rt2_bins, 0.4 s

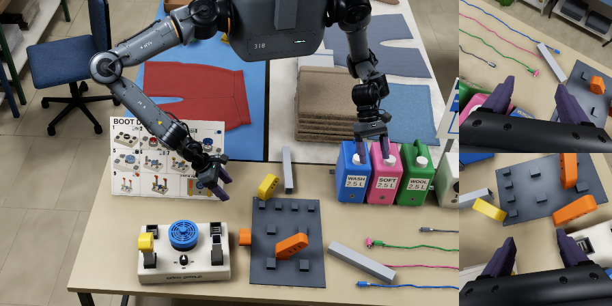R 314 -228 1025, 17 54 -82, 95 -31 0, 70. L 391 251 1156, 62 6 -79, 8 -100 -1, 70. Base. Camera 1525 -464 2383, -71 14 -69, 20 98 0

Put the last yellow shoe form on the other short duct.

0 105 171 116 121 129 187 66 128 128 128 128 128 128 64 128 128 128
